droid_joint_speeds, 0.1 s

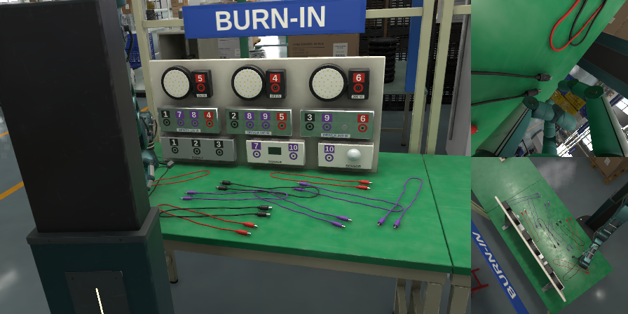R joints -10 24 65 2 -93 -162, 394 92 51, -70 9 -71, -70 9 71, 37, tips 0 30 106, 22 13 152, -22 13 153. Torso joints 768. Base. Camera -819 -360 676, 92 9 -39, 7 -100 -7

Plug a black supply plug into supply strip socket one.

[-0.01, -0.02, -0.21, 0.00, 0.22, 0.00, 0.75, 0.000, 0.000, 0.000, 0.000, 0.000, 0.000, 0.000, 0.000, 0.000, 0.000, 0.000, 0.000, 0.00]
